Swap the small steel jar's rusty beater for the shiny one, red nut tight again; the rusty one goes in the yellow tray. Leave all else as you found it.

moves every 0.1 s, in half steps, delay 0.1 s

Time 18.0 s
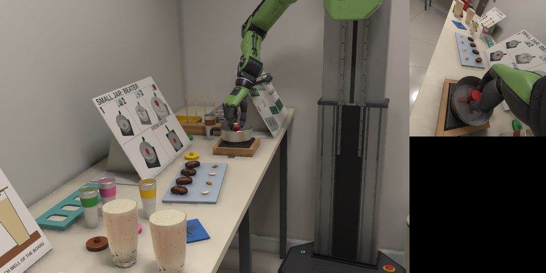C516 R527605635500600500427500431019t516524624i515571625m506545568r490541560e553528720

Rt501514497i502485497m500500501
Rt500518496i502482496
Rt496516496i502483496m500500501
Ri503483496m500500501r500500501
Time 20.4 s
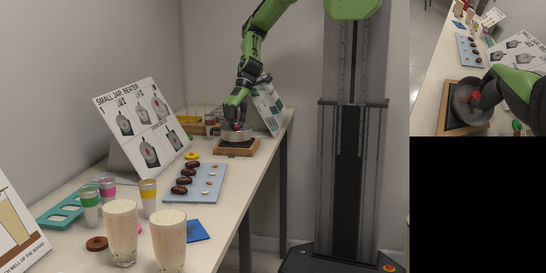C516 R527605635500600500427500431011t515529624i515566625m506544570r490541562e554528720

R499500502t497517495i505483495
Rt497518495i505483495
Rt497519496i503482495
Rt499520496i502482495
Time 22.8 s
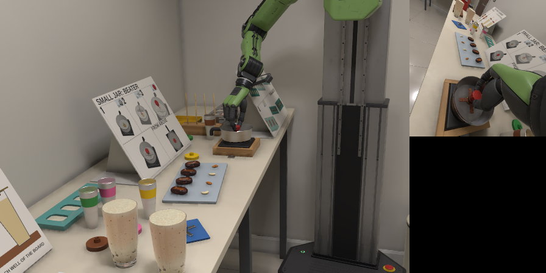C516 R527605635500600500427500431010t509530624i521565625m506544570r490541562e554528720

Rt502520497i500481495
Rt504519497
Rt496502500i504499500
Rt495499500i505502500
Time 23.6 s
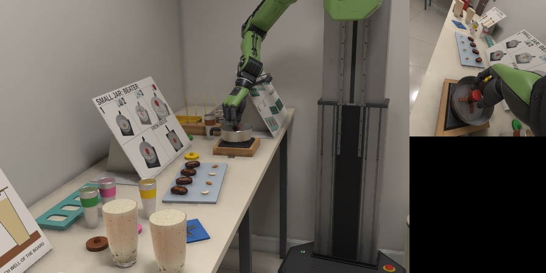C516 R527605635500600500427500431008t500531625i530565626m506544570r490541562e553528720

Rt515495499i487503499
Rt509503499i493496499
Rt503512498i499488498
Rt501518496i502483496
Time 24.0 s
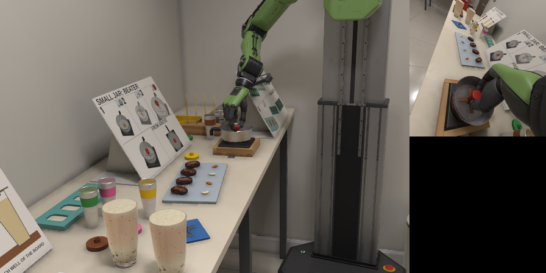C516 R527605635500600500427500431014t516528624i515568625m506544570r490541562e553528720

Rt497516496i503483496
Ri503483495
Rt496516495i503483495
Rt497517495i503483494
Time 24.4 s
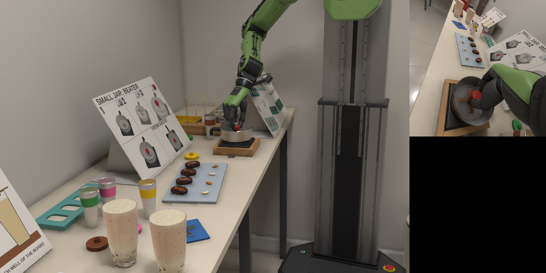C516 R527605635500600500427500431011t514529624i517566625m506544570r490541562e553528720

Rt498518495i504482494
Rt498519496
Rt499520496i502482495
Rt501521497i500482495
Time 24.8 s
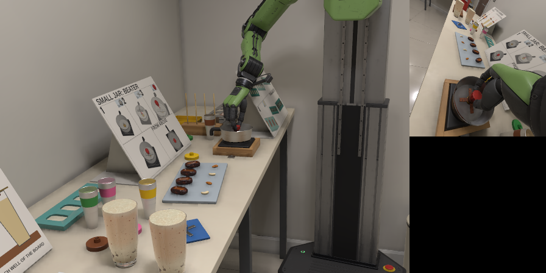C516 R527605635500600500427500431008t507531624i523564625m506544570r490541562e554528720

Ri499482495
Rt496503500i504498500
Rt496500500i505501500
Rt496499500i505503500
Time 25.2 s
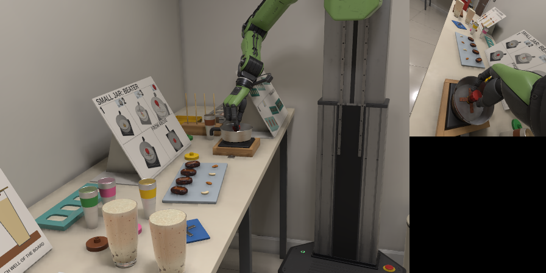C516 R527604635500600500427500431003t500534625i529560625m506544570r490541562e553528720

Rt500496500i500505500
Rt507493500i493508500
Rt514492500i486508500
Rt516493499i485505500
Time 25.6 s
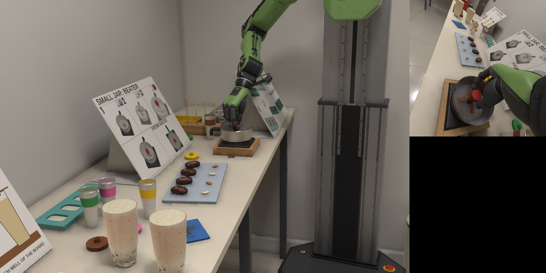C516 R527605635500600500427500431012t503529625i527567625m506544570r490541562e553528720

Rt511499499i490499500
Rt505509498i497491498
Rt502516496i502483496
Rt501517496i502482496
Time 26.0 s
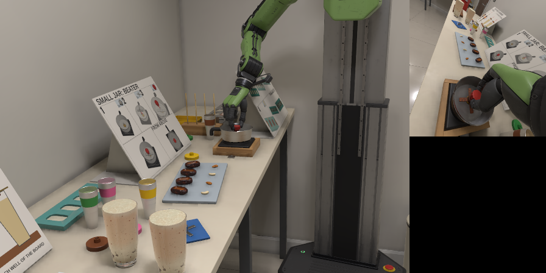C516 R527605635500600500427500431012t516529624i515567625m506544570r490541562e553528720

Rt497515496i502483496
Rt496516496i503483495
Ri504483494
Rt497518495i505482494
Rt498519495i505482494
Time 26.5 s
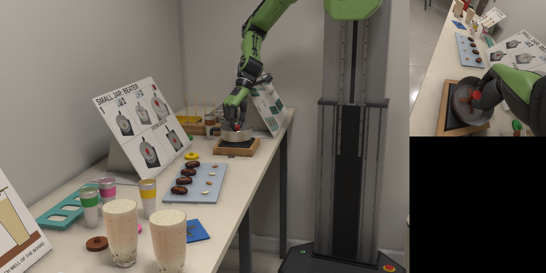C516 R527605635500600500427500431011t513529624i517566625m506544570r490541562e553528720

Rt499520496i504482495
Rt500520497i501482495
Rt502520497i498482495
hold
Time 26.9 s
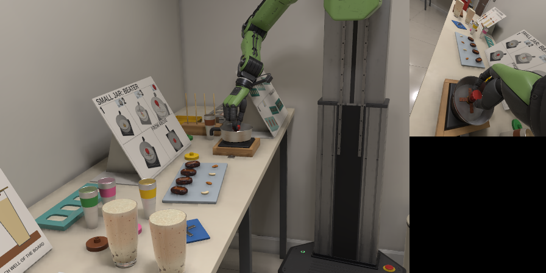C516 R527605635500600500427500431006t505532624i526562625m506544570r490541562e553528720

Rt496501500i504500500
Rt495499500i506502500
Rt498497500i504504500
Rt504494500i497507500
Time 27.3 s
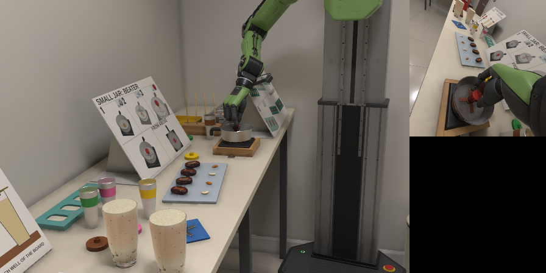C516 R527605635500600500427500431004t499534625i531561626m506544570r490541562e553528720

Rt512492500i489508500
Rt516493499i484507499
Rt513497499i487502499
Rt507505498i494494499
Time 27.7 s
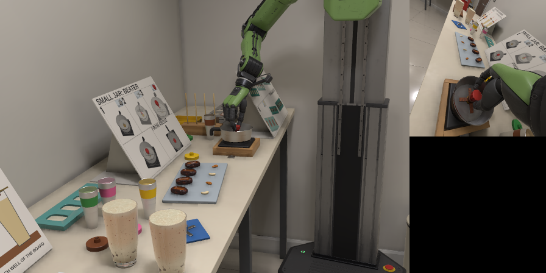C516 R527605635500600500427500431017t512526624i518570625m506544570r490541562e553528720

Rt503513497i500486498
Rt501517496i502482496
Rt498516497i503483496
Rt497515496i503483495
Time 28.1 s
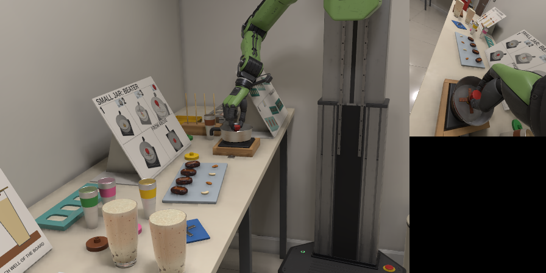C516 R527605635500600500427500431011t516529624i515566625m506544570r490541562e553528720

Rt497516496i504483495
Rt497517495i504482494
Rt497518495i505482494
Rt498519496i504482495
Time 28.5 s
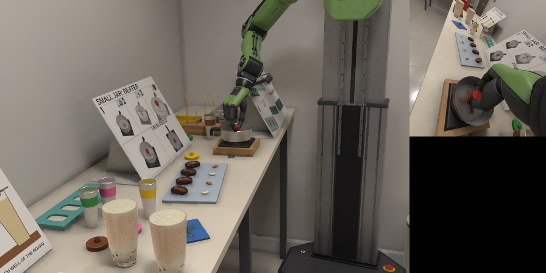C516 R527605635500600500427500431011t512530624i518566625m506544570r490541562e553528720

Rt499520497i502481495
Rt502520497i500482495
Rt504520497i498482495
Rt497502500i503499500
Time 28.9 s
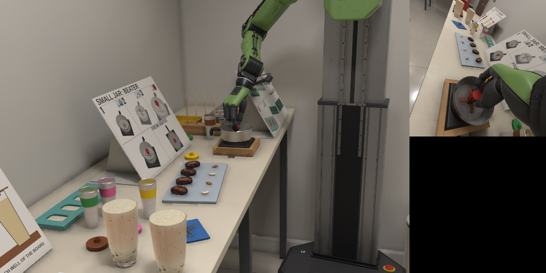C516 R527604635500600500427500431004t503534624i527561625m506544570r490541562e553528720

Rt496498500i504502500
Rt497497500i504504500
Rt501495500i499506500
Rt509492500i492508500
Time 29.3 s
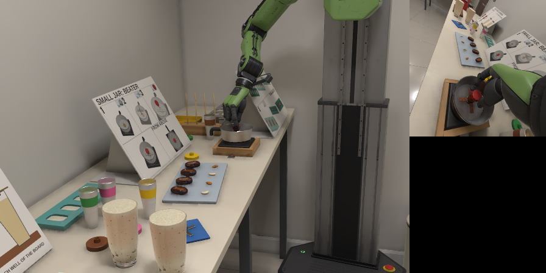C516 R527605635500600500427500431004t498534624i532561625m506544570r490541562e553528720

Rt515492500i485508500
Rt516494500i486505500
Rt510501499i491498499
Rt505511498i498489498
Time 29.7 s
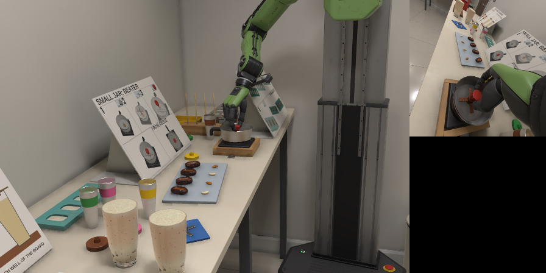C516 R527605635500600500427500431017t512525624i518570626m506544570r490541562e553528720

Rt502517496i502482496
Rt497516496i503482496
hold
Rt496516496i503483495
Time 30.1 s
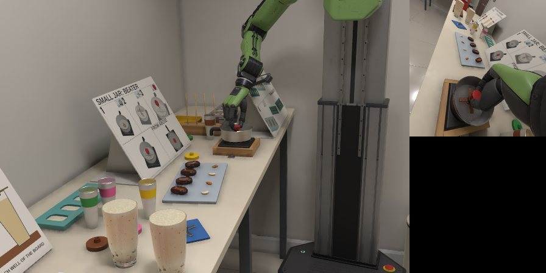C516 R527605635500600500427500431011t516529624i515566625m506544570r490541562e553528720

Ri504483494
Rt498518495i504483494
Rt499519495i504482494
Rt499520496i502482495
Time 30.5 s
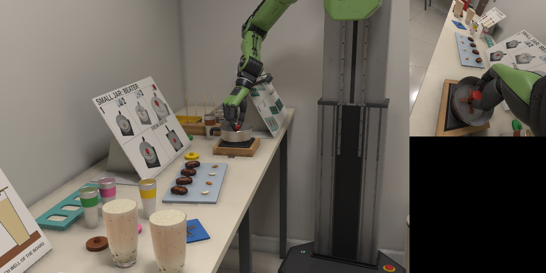C516 R527605635500600500427500431010t510529624i520565625m506544570r490541562e553528720

Rt501521497i501482495
Ri498482495
Rt496504500i503498500
Rt496500500i504501500
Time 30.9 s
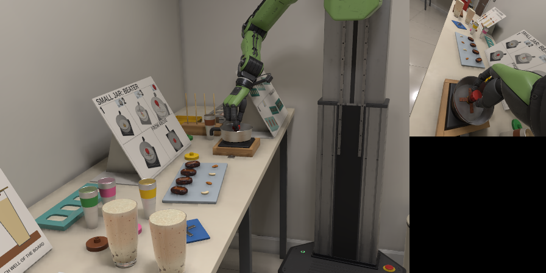C516 R527604635500600500427500431003t502534624i528560625m506544570r490541562e553528720

Rt496499500i505502500
Rt499497500i501504500
Rt506493500i495507500
Rt513492500i487508500
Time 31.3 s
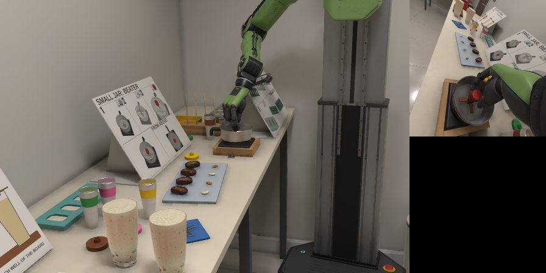C516 R527605635500600500427500431007t498532625i531563626m506544570r490541562e553528720

Rt516493500i484506500
Rt512498499i489501499
Rt507507498i496493498
Rt503515496i501485497
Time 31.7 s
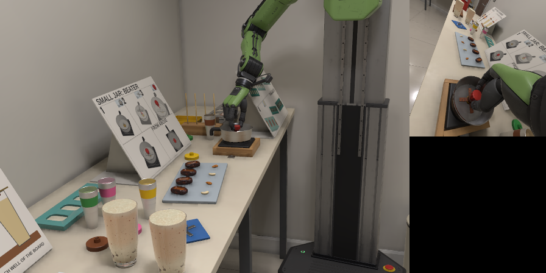C516 R527605635500600500427500431017t514525625i516570625m506544570r490541562e553528720

Rt501518496i502482496
Rt497516496
Ri503483495
Rt496516495i504483495
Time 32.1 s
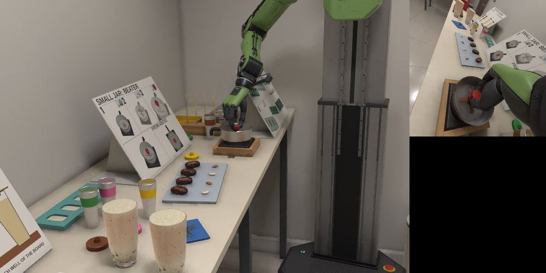C516 R527605635500600500427500431011t516530624i515566625m506544570r490541562e553528720

Rt497517496i505482495
Rt497519496i505482495
Rt498520496i504482495
Rt500521496i501482495
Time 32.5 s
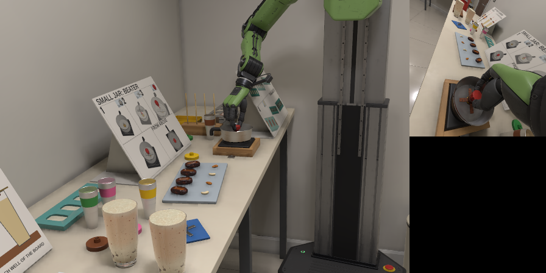C516 R527605635500600500427500431010t510530624i521565625m506544570r490541562e553528720

Ri499482494
Rt504520496i497483494
Rt496502500i504499500
Rt495499500i505502500
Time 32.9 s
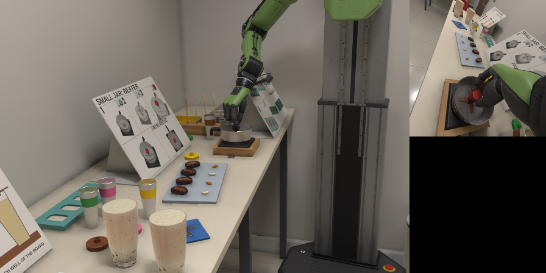C516 R527604635500600500427500431003t502534624i528560625m506544570r490541562e553528720

Rt497498500i504504500
Rt503495500i498507500
Rt511492500i490508500
Rt516492500i485507500
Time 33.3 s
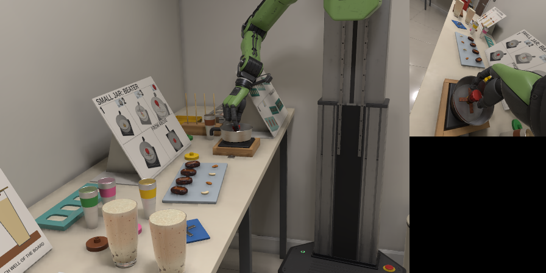C516 R527605635500600500427500431007t499532624i532564625m506544570r490541562e553528720

Rt514496499i486503500
Rt508503499i493496500
Rt503512498i499488498
Rt501517496i502482496
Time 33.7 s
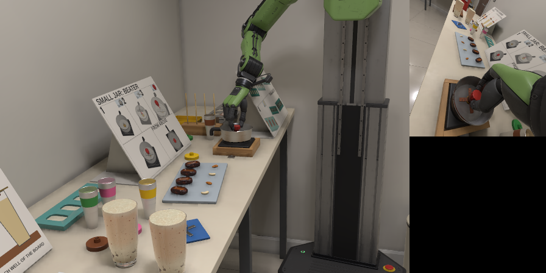C516 R527605635500600500427500431015t516527624i515569625m506544570r490541562e553528720

Rt497516496i502482495
Ri503483495
Rt497516496
Rt497517495i504482494
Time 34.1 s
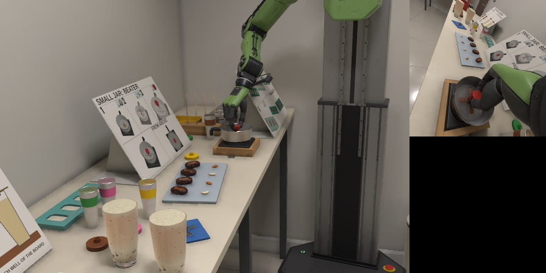C516 R527605635500600500427500431011t514529624i515567625m506544570r490541562e553528720

Rt498518495i505482494
Rt498519496i504481495
Rt499520496i503481495
Rt501520497i500482495
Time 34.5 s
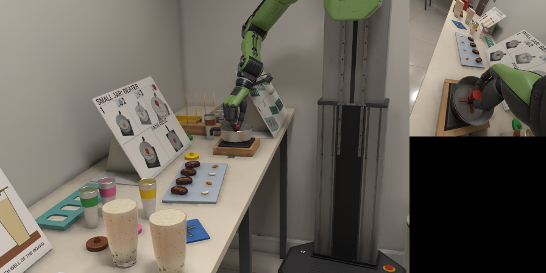C516 R527605635500600500427500431009t508531624i523564625m506544570r490541562e554528720

Rt504520496i499482494
Rt497503500i503498500
Rt496500500i504502500
Rt496498500i504503500
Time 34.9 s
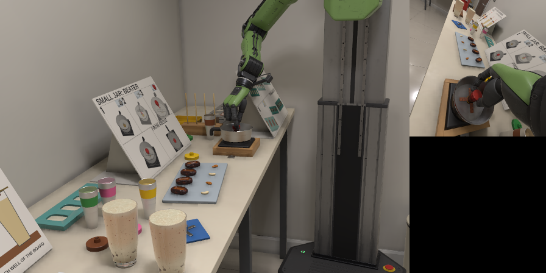C516 R527605635500600500427500431002t501535624i529559625m506544570r490541562e553528720

Rt500496500i500505500
Rt507492500i493508500
Rt514491500i486508500
Rt516494500i485506500
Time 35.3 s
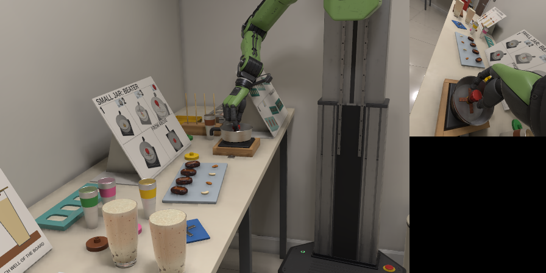C516 R527605635500600500427500431009t500530624i529565625m506544570r490541562e553528720

Rt511500499i490499499
Rt506509498i497491498
Rt502516497i501483497
Rt501517496i502482496
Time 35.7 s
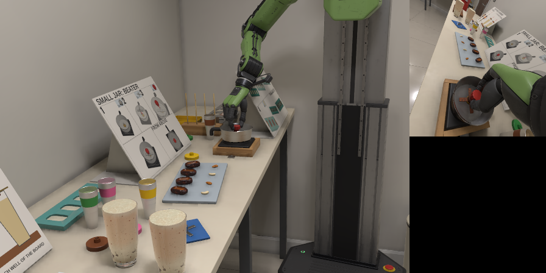C516 R527605635500600500427500431014t516528624i515568625m506544570r490541562e553528720

Rt497515496i503483496
Rt497516496i504483495
Rt496517496
Rt497518495i504482494
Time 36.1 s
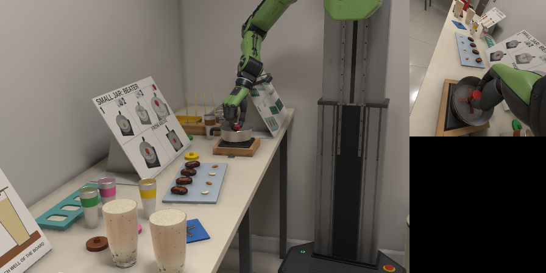C516 R527605635500600500427500431011t514529624i516566625m506544570r490541562e553528720

Rt498519495i504482494
Rt499520496
Rt500520497i501482495
Rt503520497i500482495
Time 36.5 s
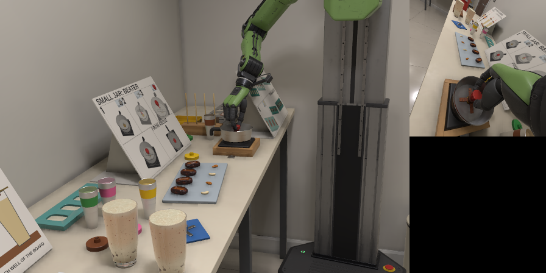C516 R527605635500600500427500431008t507531624i523564625m506544570r490541562e553528720

Rt504520496i498482495
Rt496501500i504499500
Rt495498500i504503500
Rt498497500i503505500
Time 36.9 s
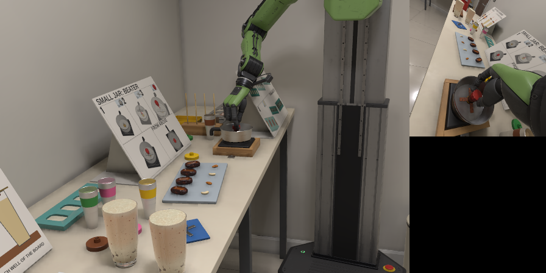C516 R527604635500600500427500431002t500535624i529559625m506544570r490541562e553528720

Rt504494500i497507500
Rt512491500i489508500
Rt516492500i484507500
Rt513497499i487502500
